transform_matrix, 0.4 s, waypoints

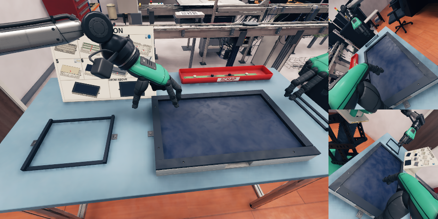R 431 -492 160, 1 0 -100, 0 100 0, 96, tips 15 -13 123, 24 104 125, 6 106 125, -10 40 66, -22 39 59. L 432 -21 160, 2 0 -100, -1 100 0, 96, tips 15 13 123, 24 -104 125, 6 -106 125, -10 -40 66, -22 -40 59. Base. Head -6 40. Camera 131 -9 445, 69 -8 -72, -10 -99 1
right matrix: -1.000 -0.004 0.011 0.431 -0.004 1.000 0.000 -0.492 -0.011 0.000 -1.000 0.160; gripper: 0.096; thumb: 0.015 -0.013 0.123; index: 0.024 0.104 0.125; middle: 0.006 0.106 0.125; ring: -0.010 0.040 0.066; little: -0.022 0.039 0.059
left matrix: -1.000 -0.012 0.022 0.432 -0.012 1.000 -0.004 -0.021 -0.022 -0.004 -1.000 0.160; gripper: 0.096; thumb: 0.015 0.013 0.123; index: 0.024 -0.104 0.125; middle: 0.006 -0.106 0.125; ring: -0.010 -0.040 0.066; little: -0.022 -0.040 0.059
base: 0.000 0.000 0.000
head: -0.106 0.694

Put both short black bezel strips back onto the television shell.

done
